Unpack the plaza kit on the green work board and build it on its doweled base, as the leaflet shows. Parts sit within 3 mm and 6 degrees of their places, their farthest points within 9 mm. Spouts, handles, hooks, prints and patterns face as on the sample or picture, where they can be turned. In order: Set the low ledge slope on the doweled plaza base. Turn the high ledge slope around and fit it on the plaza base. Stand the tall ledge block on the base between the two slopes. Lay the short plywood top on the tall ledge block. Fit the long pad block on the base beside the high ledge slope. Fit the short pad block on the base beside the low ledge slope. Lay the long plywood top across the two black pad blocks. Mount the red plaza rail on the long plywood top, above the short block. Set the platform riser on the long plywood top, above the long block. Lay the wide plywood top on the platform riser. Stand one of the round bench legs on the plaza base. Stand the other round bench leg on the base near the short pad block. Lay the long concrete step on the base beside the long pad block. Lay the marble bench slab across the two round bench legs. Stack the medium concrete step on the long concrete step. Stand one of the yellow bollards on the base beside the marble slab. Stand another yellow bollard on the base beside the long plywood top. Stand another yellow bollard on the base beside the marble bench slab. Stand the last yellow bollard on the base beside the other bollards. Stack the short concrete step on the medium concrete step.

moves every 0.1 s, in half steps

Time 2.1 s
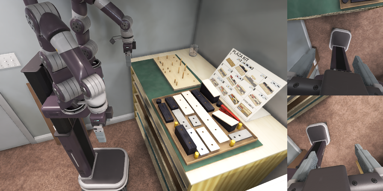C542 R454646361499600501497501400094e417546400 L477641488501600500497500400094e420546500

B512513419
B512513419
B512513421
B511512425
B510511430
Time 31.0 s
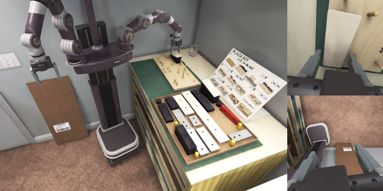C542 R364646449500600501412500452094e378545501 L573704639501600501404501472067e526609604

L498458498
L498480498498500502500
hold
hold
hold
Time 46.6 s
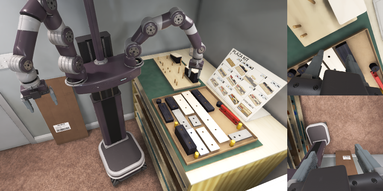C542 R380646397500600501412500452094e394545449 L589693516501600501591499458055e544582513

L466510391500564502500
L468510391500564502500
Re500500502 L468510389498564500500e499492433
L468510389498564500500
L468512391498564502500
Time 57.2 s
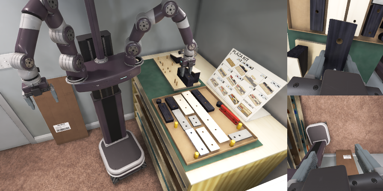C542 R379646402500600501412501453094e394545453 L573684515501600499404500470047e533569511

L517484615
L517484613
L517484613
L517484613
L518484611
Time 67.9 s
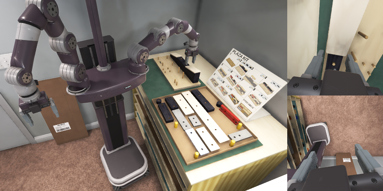C542 R389647377500600502412501452094e401546433 L594697572501600502404501471055e546604538

hold
hold
hold
hold
hold
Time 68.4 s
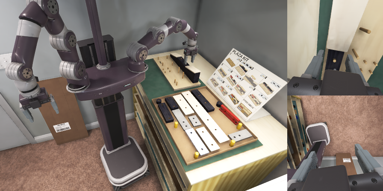C542 R387645381500600501412500452094e402546432 L593697576501600500404501470055e547604538

hold
hold
hold
hold
L498498502
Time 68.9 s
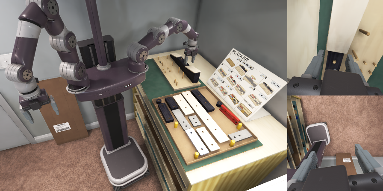C542 R388646381500600501412500452094e402546432 L593697576501600500404501470055e547604537

L497496490500500500508
L499494476
L500490456
L499486433
L498482411
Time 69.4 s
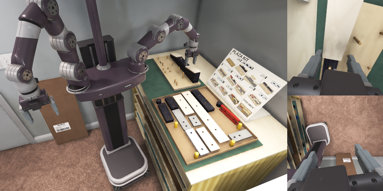C542 R388646380500600501412500452094e402546432 L593695565501600501404501470063e547598533

L495480397
L496480393
L497482397
L497488399
L498494395
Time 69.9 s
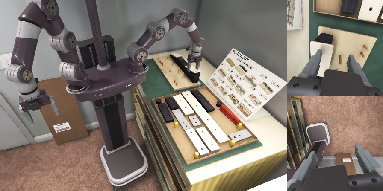C542 R388646380500600501412500452094e402546432 L593692538501600501404502470063e548585519

L498502393
L496510391500498502500
L496516389
L496518389
L496520391
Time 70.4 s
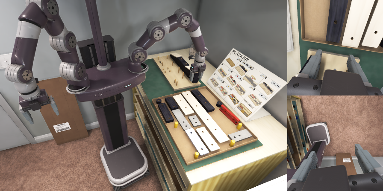C542 R388646380500600501412500452094e402546432 L592695510501600501405501470063e551581503

L498520389
L498520391
L496520391
L496520391
L498520389
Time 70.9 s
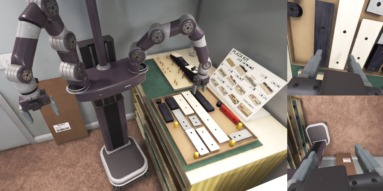C542 R388646380500600501412500452094e402546432 L592701481501600501405501470063e554584485

L496522389
L496520391
L498520393
L498520391
L496522391498498500500
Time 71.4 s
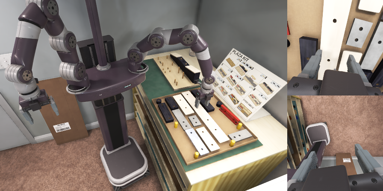C542 R388646380500600501412500452094e402546432 L591707452500600501405501469063e555590466

L498520391
L498520391
L498520391
L498520391
L496522391
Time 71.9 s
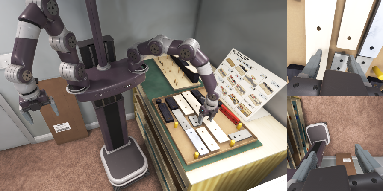C542 R388646380500600501412501452094e402546432 L591712423500600501405501469063e552601449

L498520395
L499518403
L498514423
L499510449
L500504472
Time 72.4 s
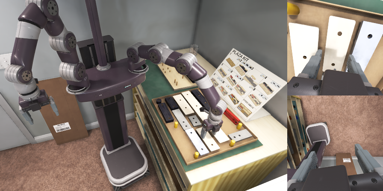C542 R388646380500600501412501452094e402546432 L590716404500600501405501469063e549614438

hold
hold
hold
hold
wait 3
L497498504
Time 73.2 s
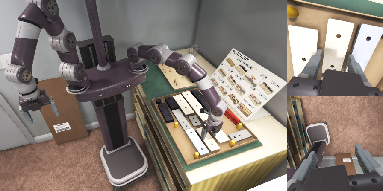C542 R388646380500600501412501452094e402546432 L590717402501600500405501469063e549615437

hold
hold
hold
L500500502
L500504500
L500506500
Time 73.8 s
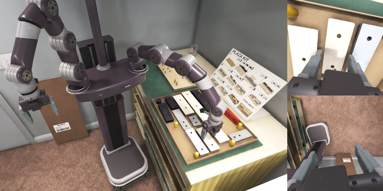C542 R388646380500600501412501452094e402546432 L590718402501600500405501469063e549616437

L498508500
L500508502498498498500
L500506502
L498506502
L498506500
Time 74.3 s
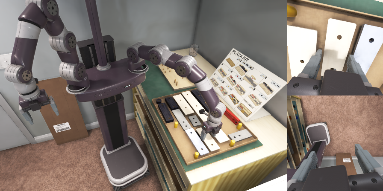C542 R388646380500600501412501452094e402546432 L590720402501600499405501468063e549617437

L498508500
L500508502
L498508502
L500506502
L498508502
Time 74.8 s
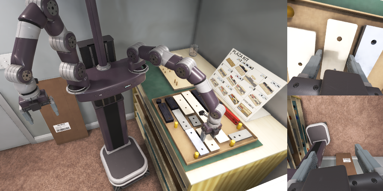C542 R388646380500600501412501452094e402546432 L590722402501600499405501468063e549620437

L498508502
L498506502
hold
hold
L500498502500500500460
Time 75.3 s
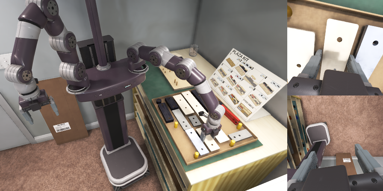C542 R388646380500600501412501452094e402546432 L590724402501600499405501468063e549621437

L500498502500500500460
L498498502500500500460
L498498502500500500490
L498498502500500500490
L498498502500500500490
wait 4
L500488502
L500478502
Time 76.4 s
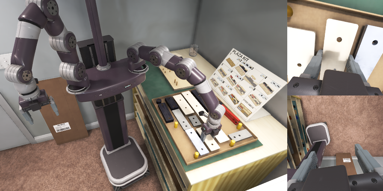C542 R388646380500600501412501452094e402546432 L590723402501600499405501468058e549621437

L498464500
L498456502
L498460502
L498472502
L498486502
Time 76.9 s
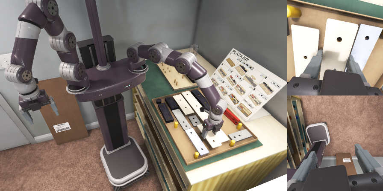C542 R388646380500600501412501452094e402546432 L590714402501600499405501468058e548613437

hold
hold
hold
B496500500
B485502500
L497496504 B470504500
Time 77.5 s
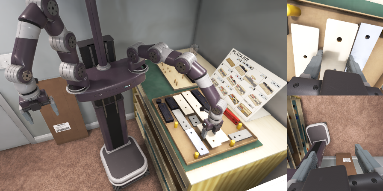C542 R387646381500600502412501452094e401546435 L590715403501600500405501468058e548613440

B456506500
B447507500
B444508501
B449507501
B460505500
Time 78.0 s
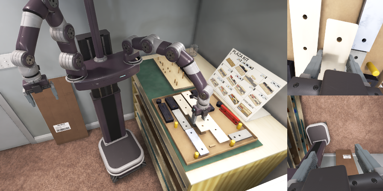C542 R377645409500600500412500452094e392546459 L580713431501600499405501468058e538613464

B475503500
hold
hold
hold
hold
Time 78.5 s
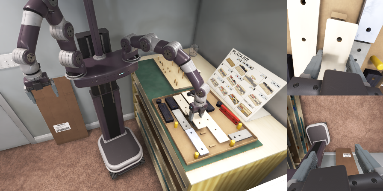C542 R376646411500600501412501452094e390546465 L578715434501600500405501468058e536613470

hold
hold
hold
hold
hold
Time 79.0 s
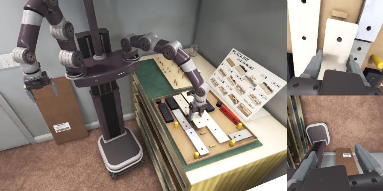C542 R375646413500600501412501452094e390546465 L578714435501600499405501468058e536613470

L500496512
L500490532
L500480563
L501474587
L503472603502500502500
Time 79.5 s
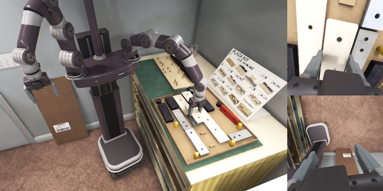C542 R375646412500600501412501452094e390546465 L579711446502600499405501468058e538605476

L504472611
L503470613502502500500
L503470613
L503470615
L503470615
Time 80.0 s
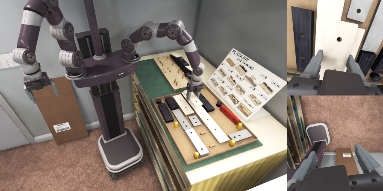C542 R375646412500600501412501452094e390546465 L580704476501600499405501469058e541591493

L503468613
L503470615
L503470615
L503470615502502500500
L503470615
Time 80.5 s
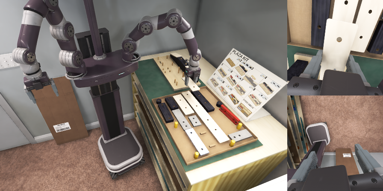C542 R376646412500600501412501452094e390546465 L582697506501600500405501469058e540583512

L503470613
L506470612
L504472607
L504480591
L504488579502502500500
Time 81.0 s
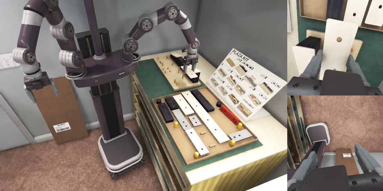C542 R375646413500600501412501452094e390546465 L583690533501600500405501470058e538579528

L503494585
L503498597
L503502601
L503506599
L503512601
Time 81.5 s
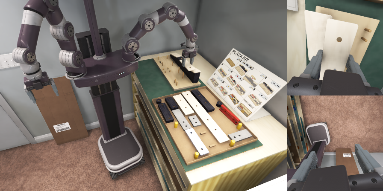C542 R376646413500600501412501452094e390546465 L584690558501600500404501471058e538583542

L504518605
L504520609
L504522611502502500500
L504522605
L504524593
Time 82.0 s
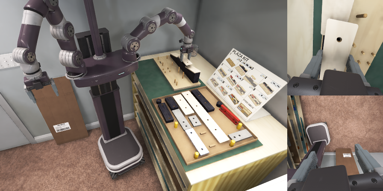C542 R376646413500600501412501452094e390546465 L586696586500600500404500471058e538596558

L502524563
L500522532501500496500
L499512510
L500504500
L500498498502500500500
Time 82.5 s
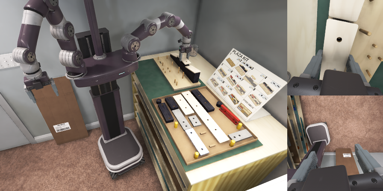C542 R375646413500600501412501452094e390546465 L586701596501600500404501471058e538603564

hold
hold
hold
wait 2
L499496496
hold
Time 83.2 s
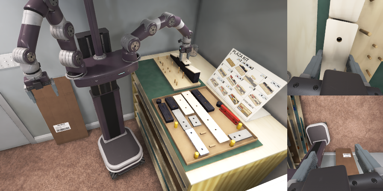C542 R375646413500600501412501452094e390546465 L586701595501600501404501471058e538603563

hold
hold
L498500500
L496504499
L496508499
L496510499498500500500
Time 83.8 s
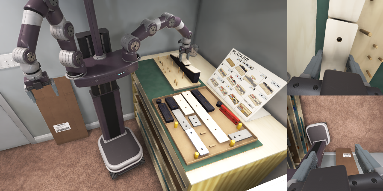C542 R375646413500600501412501452094e390546465 L586702596501600501404501472058e538604563

L498508500
L498508500
L498508498
L498510498
L498510498
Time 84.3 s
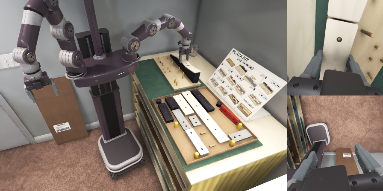C542 R375646413500600501412501452094e390546465 L586705596501600500404501472058e539606564

L498510498
L498510498
L498514498
hold
L498508500
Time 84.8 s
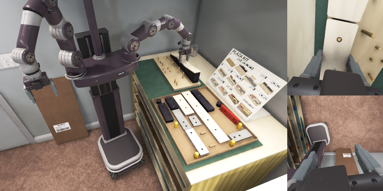C542 R375646413500600501412501452094e390546465 L586706596501600500404501472058e539608564

L498504500
L498500498
hold
hold
hold
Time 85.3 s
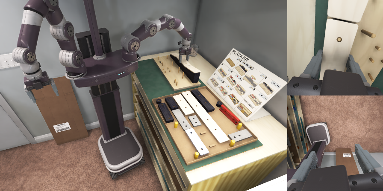C542 R375646413500600501412501452094e390546465 L586706596501600500404501471058e539607564

L498500498500500500510
L498500500500500500508
hold
hold
hold
hold
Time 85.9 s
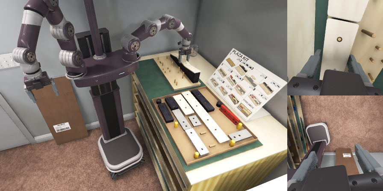C542 R375646413500600501412501452094e390546465 L586706596501600500404501471066e539607564

hold
L498498498
hold
L498494498
L498482498
L499468494
L500456482
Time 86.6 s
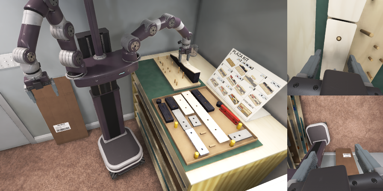C542 R375646413500600501412500452094e390546465 L586703595501600500404501471066e538605564

L505456462502500500494
L511468433
R498500498 L514480409500498502500
L515486397
L516486391
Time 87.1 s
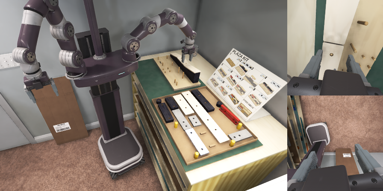C542 R375646413500600501412500452094e390546465 L589696577501600501404501471060e540594553

L517484389
L514484391
L516486391
L516488391498498500500
L516488395
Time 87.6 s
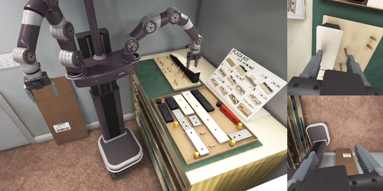C542 R375646413500600501412500452094e390546465 L594692549501600501405501470060e543588536

L515494399
L515504403
L514518405
L514532405
L515544403
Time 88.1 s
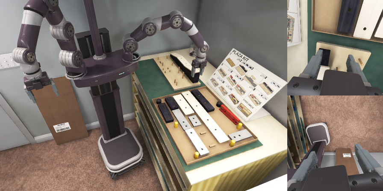C542 R375646413500600501412500452094e390546465 L598695523501600501405501470060e546591522

L515550403
L514550405498498498500
L514552405
L514550409
L513546415
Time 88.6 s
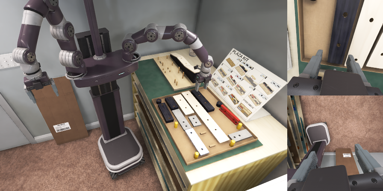C542 R376646413500600501412501452094e390546465 L602709497501600501405501469060e550605507

L511538429
L506526452
L503514474
L501504490
L498500498500500500500
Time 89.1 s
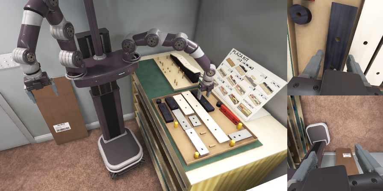C542 R376646413500600501412501452094e390546465 L604716486501600500405501469060e551614500

L498498502
hold
L498500502
L497508504
L497516504498498500500
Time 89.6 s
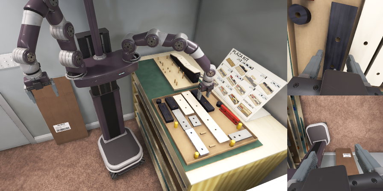C542 R376646412500600501412501452094e390546465 L604717486501600500405501469060e551615500

L497520504
L498520502
L498512502
L498506502
hold
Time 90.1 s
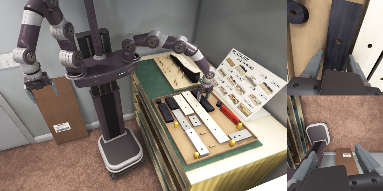C542 R376646413500600501412501452094e390546465 L604721486501600500405500468060e552619500

hold
L498496500500500498460
L498496500500500500460
L496496499500500500460
L498498502500500500490
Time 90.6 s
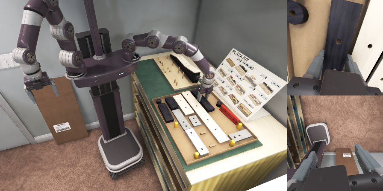C542 R376646413500600501412501452094e390546465 L604721486501600500405501468051e552619500

L498496502500500500490
L498496502500500500490
hold
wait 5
L496496503
hold
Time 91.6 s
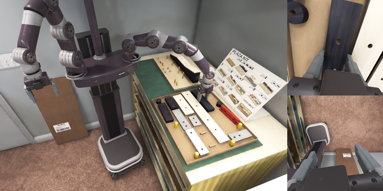C542 R376646413500600501412501452094e390546465 L604721486501600500405501468052e552619500

hold
hold
L496484501
L496466503
L495442507
